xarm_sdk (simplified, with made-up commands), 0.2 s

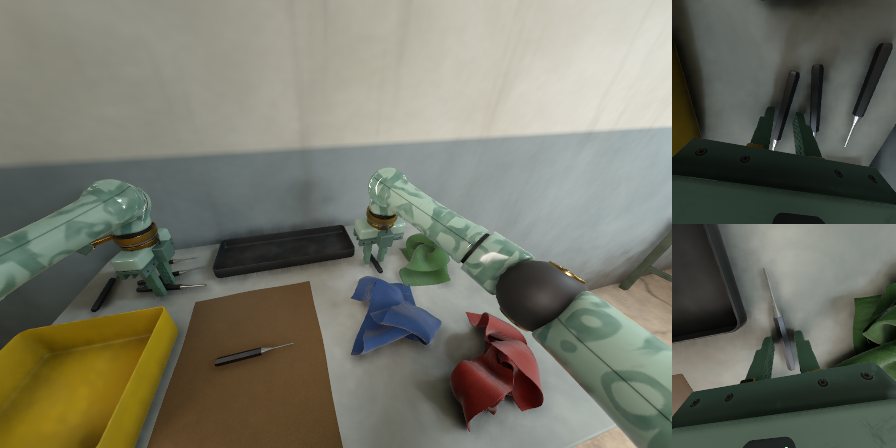R 684 -100 857, 12 3 -99, 26 -96 1, 29. L 591 395 854, -1 0 -100, 99 11 -1, 27. Base. Head 0 32. Camera 226 0 1244, 85 0 -52, 0 -100 0
right.set_servo_cartesian([684.4, -99.8, 857.3, 179.6, -6.8, 15.4])
right.set_gripper_position(227)
left.set_servo_cartesian([591.2, 394.9, 854.4, -179.6, -0.2, 96.4])
left.set_gripper_position(208)
base.move(0.0, 0.0, 0.0)
head.move(0.0, 31.6)

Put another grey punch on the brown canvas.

right.set_servo_cartesian([684.1, -99.7, 857.5, 179.6, -6.8, 15.4])
right.set_gripper_position(180)
left.set_servo_cartesian([590.9, 395.0, 854.6, -179.7, -0.2, 96.4])
left.set_gripper_position(162)
head.move(-0.1, 31.6)
